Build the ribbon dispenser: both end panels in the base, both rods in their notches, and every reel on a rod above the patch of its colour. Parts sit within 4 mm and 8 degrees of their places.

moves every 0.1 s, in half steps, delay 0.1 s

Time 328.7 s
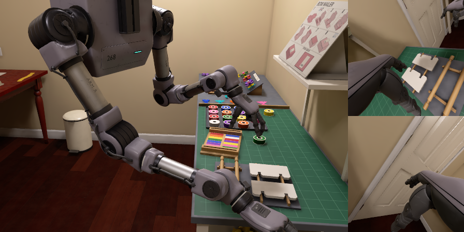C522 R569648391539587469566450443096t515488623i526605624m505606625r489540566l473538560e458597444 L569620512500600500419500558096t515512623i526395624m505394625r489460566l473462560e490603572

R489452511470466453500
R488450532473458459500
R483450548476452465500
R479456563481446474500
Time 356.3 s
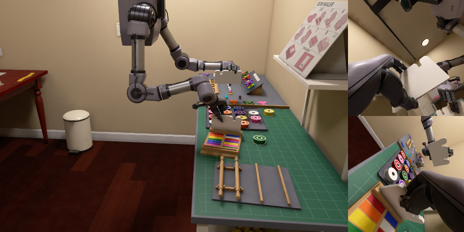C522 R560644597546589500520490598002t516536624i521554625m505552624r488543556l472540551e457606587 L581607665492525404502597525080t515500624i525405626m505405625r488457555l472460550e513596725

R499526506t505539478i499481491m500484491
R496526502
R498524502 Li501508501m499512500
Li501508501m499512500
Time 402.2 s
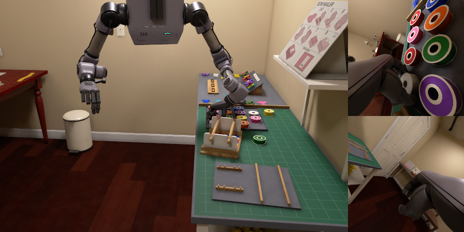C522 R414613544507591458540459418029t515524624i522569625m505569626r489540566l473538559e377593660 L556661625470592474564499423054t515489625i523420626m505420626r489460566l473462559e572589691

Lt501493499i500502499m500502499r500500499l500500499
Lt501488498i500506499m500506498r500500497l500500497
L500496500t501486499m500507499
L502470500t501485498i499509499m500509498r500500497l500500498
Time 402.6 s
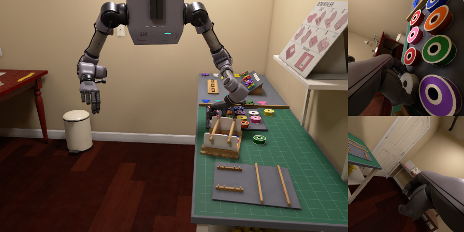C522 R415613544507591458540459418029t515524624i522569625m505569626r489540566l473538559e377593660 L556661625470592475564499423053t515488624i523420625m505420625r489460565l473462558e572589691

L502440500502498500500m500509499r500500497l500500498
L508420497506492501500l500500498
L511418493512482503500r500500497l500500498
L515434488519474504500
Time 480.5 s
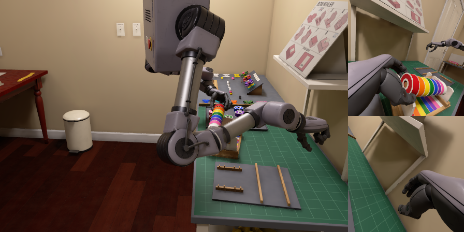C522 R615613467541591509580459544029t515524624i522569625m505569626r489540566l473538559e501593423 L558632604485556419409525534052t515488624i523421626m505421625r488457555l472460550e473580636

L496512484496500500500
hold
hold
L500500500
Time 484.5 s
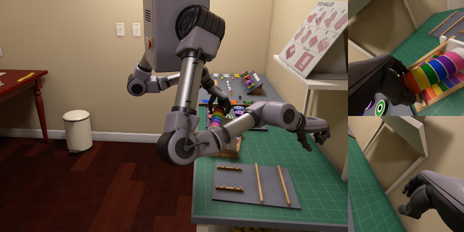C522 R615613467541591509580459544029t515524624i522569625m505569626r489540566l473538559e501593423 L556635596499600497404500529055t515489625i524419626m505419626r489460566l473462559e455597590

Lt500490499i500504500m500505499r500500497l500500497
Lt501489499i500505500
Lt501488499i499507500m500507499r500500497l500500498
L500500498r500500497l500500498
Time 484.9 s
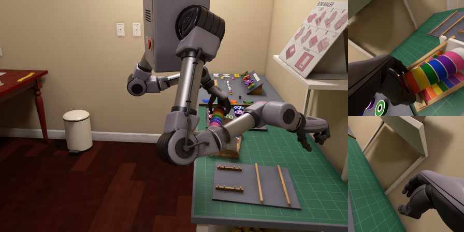C522 R615613467541591509580459544029t515524624i522569625m505569626r489540566l473538559e501593423 L556635596499600497404500529054t515488625i524419625m505419626r489460563l473462556e455597590

L497500488502498498500t500490499l500500498
L494500479i500506499r500500497l500500498
L491502471t501490499i500505499m500506499l500499498
L493506473t502490499r500499497l500499498
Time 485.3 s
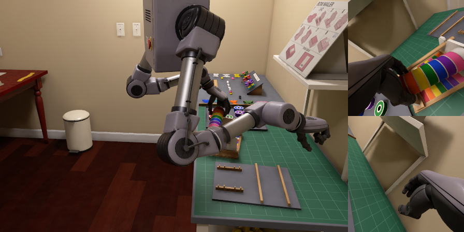C522 R615613467541591509580459544029t515524624i522569625m505569626r489540566l473538559e501593423 L555635594500600497404501528054t514488624i523420625m505420626r489460559l473462554e455597584

L496516484492500503500i500504500m500505499l500499498
L500526496487500506500l500499498
L501526508485500506500r500499499
L501522508484500504500l500499499
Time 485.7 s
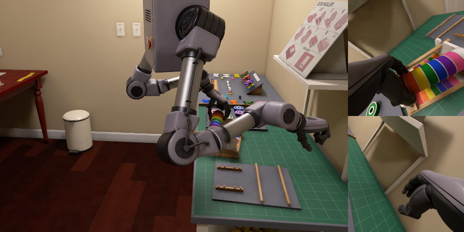C522 R615613467541591509580459544029t515524624i522569625m505569626r489540566l473538559e501593423 L554639591498600493404500528054t515488624i524419625m505420626r488459557l472461552e455598581

L501512508
L501506510494500501500r500499499
L503506506496500500500
L502510504494500503500
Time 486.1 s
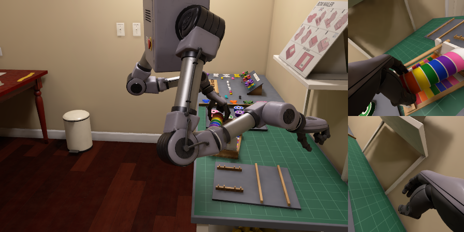C522 R615613467541591509580459544029t515524624i522569625m505569626r489540566l473538559e501593423 L554642592496599485404500528054t516488624i524419626m505420626r488458556l472460551e455596591

L502512502494500503500
L500508502494500501500
L500504502496500500500
hold
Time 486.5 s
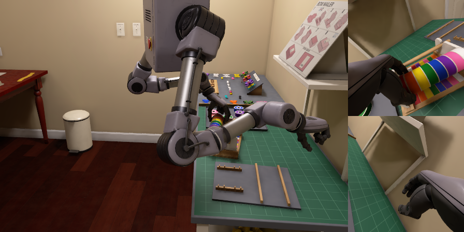C522 R615613467541591509580459544029t515524624i522569625m505569626r489540566l473538559e501593423 L555644592495598481404500528054t516488624i524419626m505420626r488458556l472460551e455595594

L500500500
hold
L500502500
L500508502496500500500t500491500
L500512502492500503500
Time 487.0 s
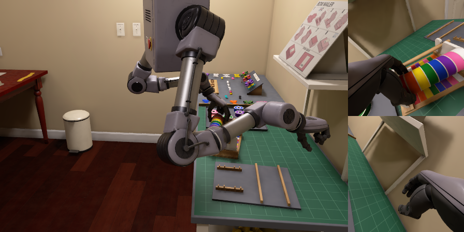C522 R615613467541591509580459544029t515524624i522569625m505569626r489540566l473538559e501593423 L554644592494598480404500528054t516488624i524419626m505420626r488458556l472460551e455595595

hold
hold
hold
hold
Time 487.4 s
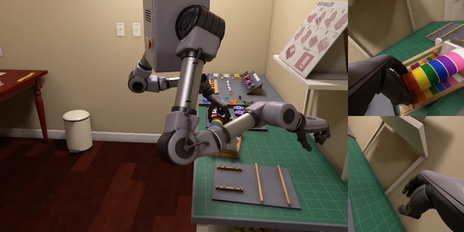C522 R615613467541591509580459544029t515524624i522569625m505569626r489540566l473538559e501593423 L555646593493597477404500528054t515488625i524419626m505420626r488458556l472460551e456595597

Lt500494499i500503499m500504499
Lt500498500i500501500m500501500
Lt500501500i500499500m500499500
hold
Lt500501500i500499500m500499500
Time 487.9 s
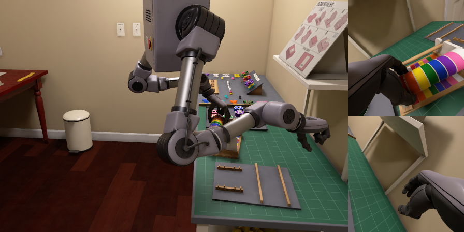C522 R615613467541591509580459544029t515524624i522569625m505569626r489540566l473538559e501593423 L554646593493597477404500528056t515489625i524418625m505419626r488458556l472460551e456595597

Lt500501500i500499500m500499500
L500496502t500502500i500498500m500498500
L503476506t500503500i500497500m500497500
L508456513502500498500
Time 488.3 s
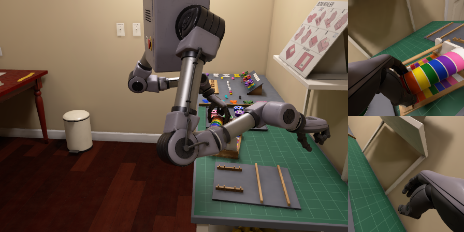C522 R615613467541591509580459544029t515524624i522569625m505569626r489540566l473538559e501593423 L554646593493597477404500528059t515491625i524417625m505417626r488458556l472460551e456595598

L525448523509504495500t500505500i500495500m500494500r500501504l500501503
L542450531517510492500t500505500i501494500m500494500r500502506l501502505
L558452536525514489500r500503507l501502506
L565458539529516487500i500498500r500501505l500501505
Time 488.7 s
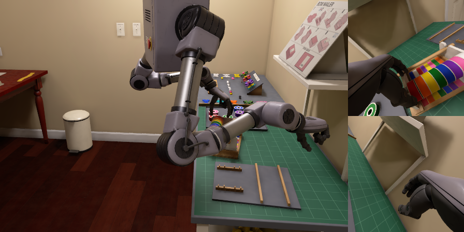C522 R615613467541591509580459544029t515524624i522569625m505569626r489540566l473538559e501593423 L558637596495598481405501530067t515495625i524413626m505413626r488458558l472461552e459594605

L569468542528516485500r500500504
L569484542530516484500l500500502
L567506543531516486500r500500502
L569524540531516486500
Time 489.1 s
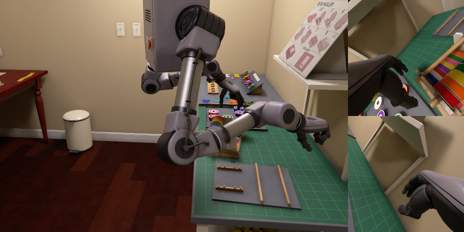C522 R615613467541591509580459544029t515524624i522569625m505569626r489540566l473538559e501593423 L573630607505600504409503542073t515497625i524409626m505410626r489460565l473462559e472600604

L567540543530516484500
L565554543530516484500
L557568538527514487500
L546572529521510490500
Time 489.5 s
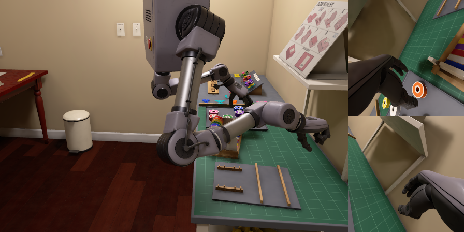C522 R615613467541591509580459544029t515524624i522569625m505569626r489540566l473538559e501593424 L588637616517596523415502553073t515498625i524409626m505410626r489460566l473462559e485604598

L524566515513506492500
L507552505
L498530500
hold
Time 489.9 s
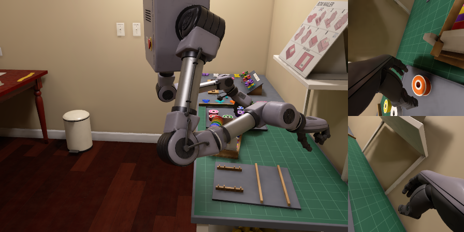C522 R615613467541591509580459544029t515524624i522569625m505569626r489540566l473538559e501593423 L594650620523592532418500558073t515498625i524409626m505410626r489460566l473462559e490606594

hold
hold
L500522500
L500542500500500502500i500501500m500501500
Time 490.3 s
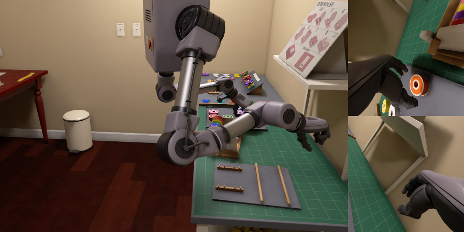C522 R615613467541591509580459544029t515524624i522569625m505569626r489540566l473538559e501593423 L594651620523592532418501558073t515498625i524409626m505410626r489460566l473462559e489606594

L500548498t500496500i500505500m500505500
L500540498t500493500i499508500m500508500
L500526498t500490500i499510500m500510500
L500510500t500490500i499510500m500511500
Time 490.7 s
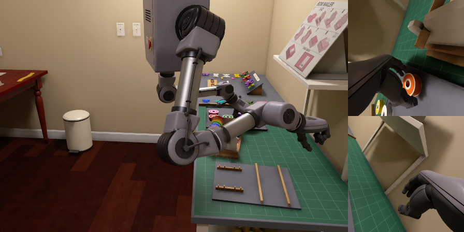C522 R615613467541591509580459544029t515524624i522569625m505569626r489540566l473538559e501593423 L594659620522592532418500558068t515496625i524412626m505413626r489460566l473462559e491606592

Lt500490500i500505500m500506500
Lt500501500i500501500m500501500
Lt500495500i500502500m500503499r500500499
Lt501489499i500505499m500506498r500500497l500500498
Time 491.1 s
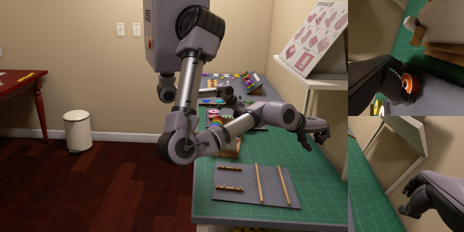C522 R615613467541591509580459544029t515524624i522569625m505569626r489540566l473538559e501593423 L594661620522592532418500558054t515489625i523421626m505421626r489460566l473462559e491606592

L500496500t501485498i500506499m500507498
L500472500r500500497l500500497
L500446498t501485498i499508499m500509498r500500497
L497422492492500503500l500500498
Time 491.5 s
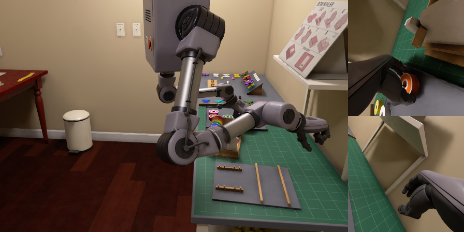C522 R615613467541591509580459544029t515524624i522569625m505569626r489540566l473538559e501593423 L594660620522592532418500558052t515488625i523421625m505421625r489460563l473462557e491606592

L494418481483500506500r500500497l500500498
L491430471473500509500l500500498
L488454463467500512500r500499497l500499498
L487468459465500512500
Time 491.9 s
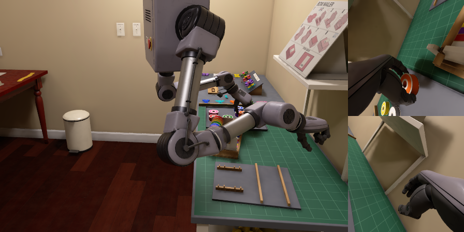C522 R615613467541591509580459544029t515524624i522569625m505569626r489540566l473538559e501593423 L593644616519596522418503557052t515488624i523422625m505421625r489460559l473462554e489605596

L487474461465500512500r500499498l500499498
L490478469471500509500
L494484479479500506500
L496490486488500503500r500499499l500499499
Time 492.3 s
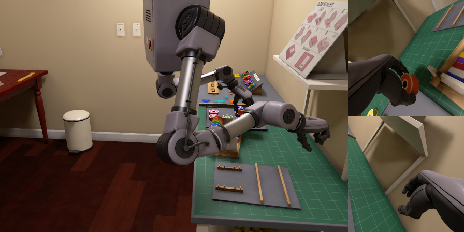C522 R615613467541591509580459544029t515524624i522569625m505569626r489540566l473538559e501593423 L590638608511599500418509556052t515488624i523422625m505421625r488459557l473461552e489603602

hold
hold
hold
B500501500
B501509498
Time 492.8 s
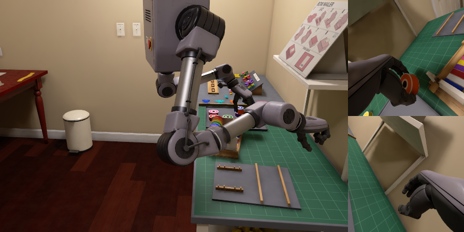C522 R615613467541591509580459544029t515524624i522569625m505569626r489540566l473538559e501593423 L590637606510599495417511555052t515488624i523422625m505421625r488458556l472460551e489603604

B504523495
B507538492
B510550490
B511556489
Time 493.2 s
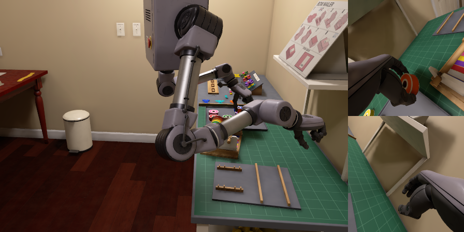C522 R614613473541591509581459543029t515524624i522569625m505569626r489540566l473538559e500592431 L590637612510599495418511556052t515488624i523422625m505421625r488458556l472460551e490603612

L500500502 B511557489
B509551490
B507540492
B505525494
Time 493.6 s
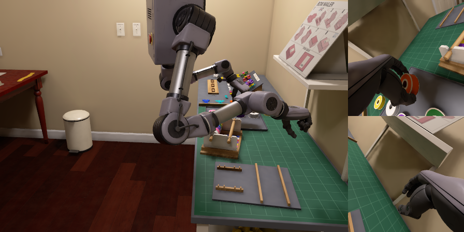C522 R612613494541591508582459540029t515524624i522569625m505569626r489540566l473538559e496593455 L592637634510599495420511559052t515488624i523422625m505421625r488458556l472460551e492603635

hold
hold
hold
hold
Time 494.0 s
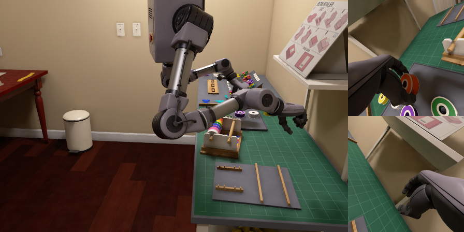C522 R611613499542591507582459540029t515524624i522569625m505569626r489540566l473538559e495593462 L594637639510599495421511560052t515488624i523422625m505421625r488458556l472460551e493603642

hold
hold
hold
L494504487490500503500
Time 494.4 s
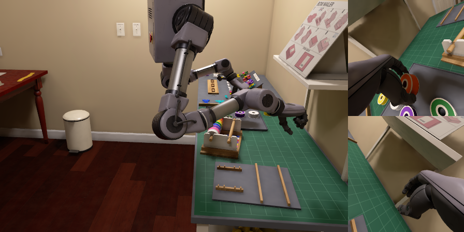C522 R611613499542591507582459540029t515524624i522569625m505569626r489540566l473538559e495593461 L593637639510599495421511560052t515488624i523422625m505421625r488458556l472460551e493603642

L487510473479498508500
L480516462471496511500
L477520454465496512500
L479520454463498512500
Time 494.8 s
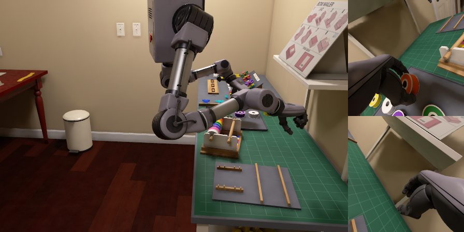C522 R611613499542591507582459540029t515524624i522569625m505569626r489540566l473538559e495593461 L591639634505598482419514557052t515488624i523422625m505421625r488458556l472460551e492603642

L479520456461498515500
L482516462461496515500
L484516466461496515500
L485514472461496515500
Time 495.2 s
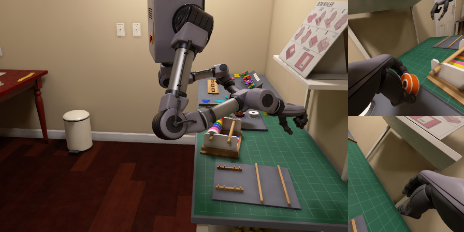C522 R611613499542591507582459540029t515524624i522569625m505569626r489540566l473538559e495593461 L586642624496590457416521551052t515488624i523422625m505421625r488458556l472460551e490602643

L487514475461496513500
L490512481461496513500
L492512485463498514500
L495510489463498514500
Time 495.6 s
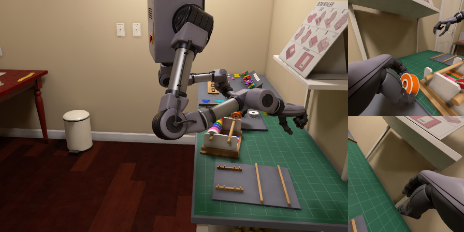C522 R611613499542591507582459540029t515524624i522569625m505569626r489540566l473538559e495593461 L583645617490574434413525542052t515488624i523422625m505421625r488458556l472460551e490602645

L495508491461496513500
L495508493461496513500
L497508494465498514500
L497508494471498511500
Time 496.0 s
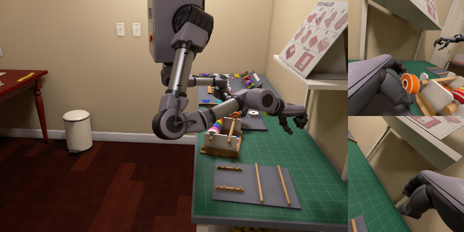C522 R611613499542591507582459540029t515524624i522569625m505569626r489540566l473538559e495593461 L582646615485553416409527533052t515488624i523422625m505421625r488458556l472460551e494602646

L497506494479498508500
L498504496489498505500
L500500500
L500500502500500500500
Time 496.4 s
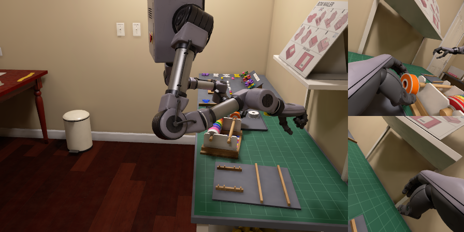C522 R611613499542591507582459540029t515524624i522569625m505569626r489540566l473538559e495593461 L581647613483538409407526527052t515488624i523422625m505421625r488458556l472460551e497602646

L500500502
L500500496
L495500478500502500500
L490500463498502500500
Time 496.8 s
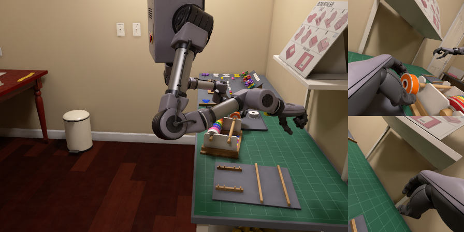C522 R611613499542591507582459540029t515524624i522569625m505569626r489540566l473538559e495593461 L581646613483538409407526527052t515488624i523422625m505421625r488458556l472460551e497602646

L487500459
L488500467
L491498471
L493494471
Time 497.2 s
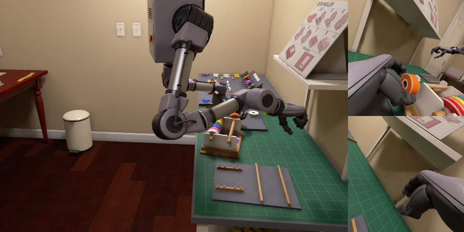C522 R611613499542591507582459540029t515524624i522569625m505569626r489540566l473538559e495593461 L579646606483537409408526528052t515488624i523422625m505421625r488458556l472460551e494603641

L493480475508502497500
L496460482517502494500
L497446490523500493500
L497444490523500493500
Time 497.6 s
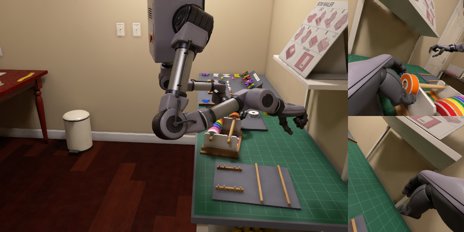C522 R611613499542591507582459540029t515524624i522569625m505569626r489540566l473538559e495593461 L578642601483543411408526530052t515488624i523422625m505422625r488458556l472460551e490604638

L497450488519500494500
L496462484515500494500
L496482480
L493498477
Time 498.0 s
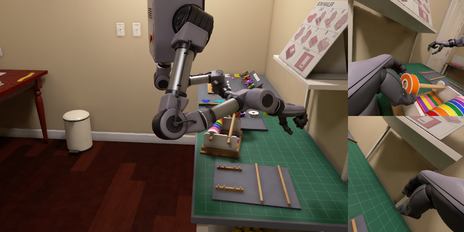C522 R611613499542591507582459540029t515524624i522569625m505569626r489540566l473538559e495593461 L577633599485556418409525534052t515488624i523422625m505422625r488458556l472460551e484604636

L494508479498500500500
L494512485496500500500
L497510492
hold
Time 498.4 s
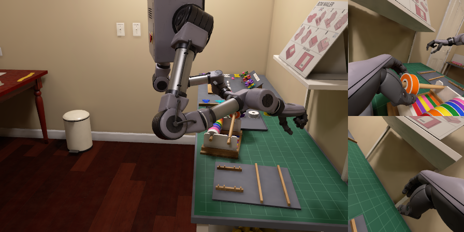C522 R611613499542591507582459540029t515524624i522569625m505569626r489540566l473538559e495593461 L576633595485556419409525534052t515488624i523422625m505421625r488458556l472460551e482604631

hold
hold
L500502500t500492500i500504500m500504500
Lt499500500i500501500m500501500
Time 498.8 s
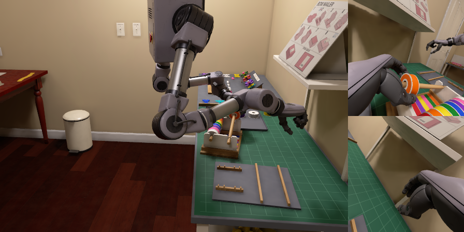C522 R611613499542591507582459540029t515524624i522569625m505569626r489540566l473538559e495593461 L576634594485555418409526534052t515488624i523422625m505421625r488458556l472460551e482605631

L500502500t500501500i500499500m500499500
hold
Lt501500500i500499500m500499500
L500500504t500501500i500499500m500499500
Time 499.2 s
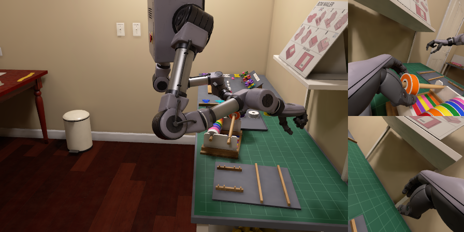C522 R611613499542591507582459540029t515524624i522569625m505569626r489540566l473538559e495593461 L576635594485555418409526534055t515490624i523420625m505420626r488458556l472460551e483605631

L509496527t500505500i501494500m500495500
L516492554502500500500t500507500i501490500m500491500r500501505l500501504
L516490569513502494500t500507500i501491500m500491500l501502505
L510494565525506489500t500503500r500501505l501502506
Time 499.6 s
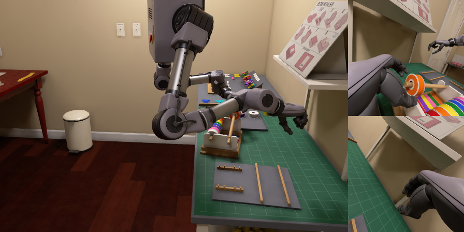C522 R611613499542591507582459540029t515524624i522569625m505569626r489540566l473538559e495593461 L578634602485556419410526534068t515496625i524413625m505413626r488459559l473461553e484604637

L502500550530508484500r500501505l500501504
L498504538534508482500r500501505l500500503
L496506533536508482500
L495506531534508484500l500500501
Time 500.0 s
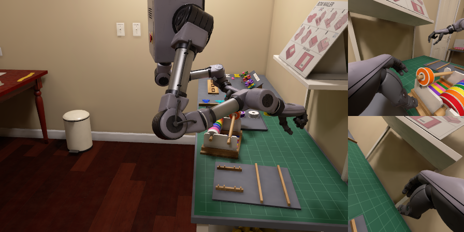C522 R611613499542591507582459540029t515524624i522569625m505569626r489540566l473538559e495593461 L579634612489575434415527545073t515498625i524410625m505409626r489460565l473462559e484601646

L495506531534508484500
L496508533536506482500
L495508531536506482500
L495508531534508482500
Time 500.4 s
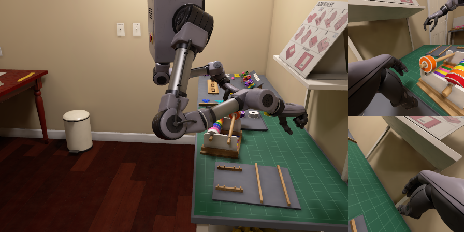C522 R611613499542591507582459540029t515524624i522569625m505569626r489540566l473538559e495593461 L578636620496590456420524555073t515498625i524410625m505409626r489460566l473462559e482600647

L495508531534508484500
L494508533536508484500
L494508531536508482500
L495510531536508482500
